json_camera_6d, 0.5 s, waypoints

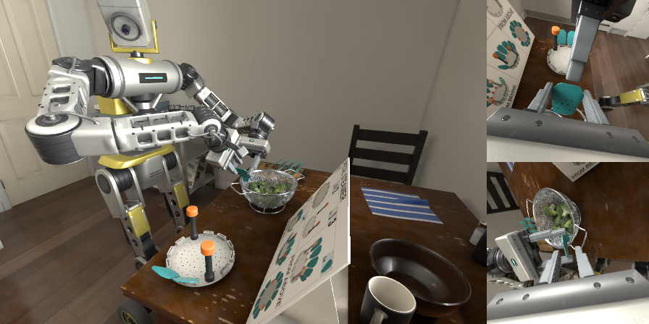R -23 13 710, 32 52 79, -40 83 -38, 28. L -6 29 747, -40 84 -38, -86 -19 48, 57. Base. Camera 484, 1 -93 -37
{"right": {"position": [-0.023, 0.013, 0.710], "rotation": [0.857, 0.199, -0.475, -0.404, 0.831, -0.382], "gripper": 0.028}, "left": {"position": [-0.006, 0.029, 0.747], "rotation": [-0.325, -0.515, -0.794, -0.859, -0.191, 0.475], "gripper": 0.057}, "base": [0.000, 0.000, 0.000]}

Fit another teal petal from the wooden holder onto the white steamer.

{"right": {"position": [-0.007, 0.030, 0.746], "rotation": [0.861, 0.193, -0.470, -0.395, 0.837, -0.379], "gripper": 0.028}, "left": {"position": [-0.006, 0.029, 0.747], "rotation": [-0.323, -0.515, -0.794, -0.860, -0.191, 0.474], "gripper": 0.052}, "base": [0.000, 0.000, 0.000]}
